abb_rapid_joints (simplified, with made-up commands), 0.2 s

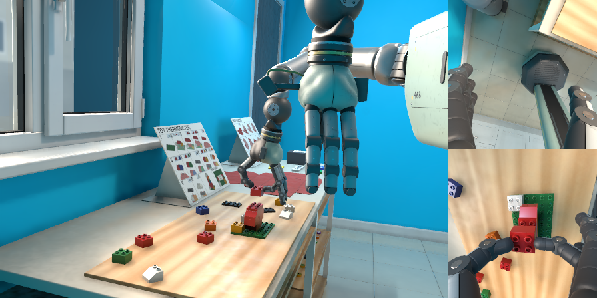R joints 101 54 -115 123 -73 -14 -7, 464 -274 123, 18 -7 -98, -95 25 -19, 25, tips 0 -21 130, 23 78 145, 0 22 130, -23 82 144. L joints 138 58 -125 133 -80 22 -111, 395 290 279, 0 0 -100, 0 -100 0, 126, tips 0 76 145, 23 -74 147, 0 -74 147, -23 -74 147. Torso joints 746. Base. Camera 501 863 373, 5 -99 -12, -100 -6 5
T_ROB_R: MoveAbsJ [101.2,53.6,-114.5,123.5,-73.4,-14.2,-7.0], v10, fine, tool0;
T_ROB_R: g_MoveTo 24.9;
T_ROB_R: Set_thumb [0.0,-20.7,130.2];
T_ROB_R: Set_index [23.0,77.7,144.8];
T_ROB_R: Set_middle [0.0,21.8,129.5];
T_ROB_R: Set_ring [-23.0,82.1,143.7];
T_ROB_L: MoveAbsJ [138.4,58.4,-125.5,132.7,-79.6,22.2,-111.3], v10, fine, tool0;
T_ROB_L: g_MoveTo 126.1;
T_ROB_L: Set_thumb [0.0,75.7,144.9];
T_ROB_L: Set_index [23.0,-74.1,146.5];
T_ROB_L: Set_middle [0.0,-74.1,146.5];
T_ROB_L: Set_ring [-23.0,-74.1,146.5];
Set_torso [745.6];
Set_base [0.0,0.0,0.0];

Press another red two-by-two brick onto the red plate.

T_ROB_R: MoveAbsJ [101.2,53.6,-114.5,123.4,-73.4,-14.1,-7.1], v10, fine, tool0;
T_ROB_R: g_MoveTo 10.2;
T_ROB_R: Set_thumb [0.0,0.1,115.1];
T_ROB_R: Set_index [23.0,77.2,145.0];
T_ROB_R: Set_middle [0.0,-6.2,112.0];
T_ROB_R: Set_ring [-23.0,81.7,143.9];
Set_base [-0.1,0.0,0.0];
